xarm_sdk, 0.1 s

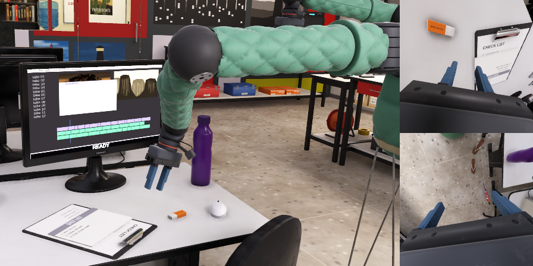R 702 58 1245, 0 0 -100, 0 100 0, 110. L 463 705 840, -4 33 -94, -33 89 33, 42. Camera -815 1244 1377, 85 -46 -25, -46 -89 5
right.set_servo_cartesian([702.2, 58.4, 1245.3, -179.9, -0.1, 180.0])
right.set_gripper_position(850)
left.set_servo_cartesian([463.1, 705.4, 840.0, 160.9, 4.1, -161.2])
left.set_gripper_position(323)

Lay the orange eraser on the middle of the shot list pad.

right.set_servo_cartesian([701.8, 58.0, 1245.5, -179.8, -0.1, 180.0])
left.set_servo_cartesian([442.7, 668.7, 836.8, 172.1, 1.7, -165.2])
left.set_gripper_position(292)
